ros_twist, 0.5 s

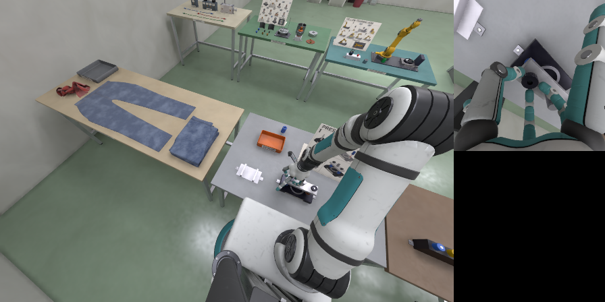R 443 13 968, -1 0 -100, -18 -98 0, 37, tips 0 -27 147, 113 -36 129, 15 22 146, -15 21 146, -113 -37 129. Base. Camera 4 216 1790, 46 22 -86, 42 -91 0

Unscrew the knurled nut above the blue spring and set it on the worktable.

twist: {linear: {x: 0.000, y: 0.000, z: -0.006}, angular: {x: 0.00, y: -0.01, z: -1.82}}
gripper: {position: 0.031}
thumb: {thumb_x: 0.000, thumb_y: 0.010, thumb_z: 0.000}
index: {index_x: 0.000, index_y: 0.000, index_z: 0.000}
middle: {middle_x: -0.003, middle_y: -0.005, middle_z: 0.000}
ring: {ring_x: 0.004, ring_y: -0.008, ring_z: 0.000}
little: {little_x: 0.000, little_y: 0.000, little_z: 0.000}
cmd_vel: {linear: {x: 0.000, y: 0.000}, angular: {z: 0.000}}
